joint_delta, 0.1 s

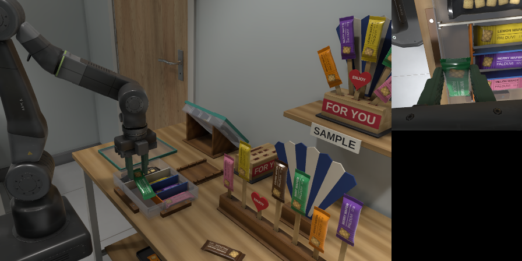R joints 21 7 110 1 63 68, 316 -167 98, 0 2 -100, 100 0 0, 35. Torso joints 300. Base. Camera -69 -975 628, 54 74 -41, 81 -59 1

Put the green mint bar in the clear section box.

R499502503500495501498 B500500500
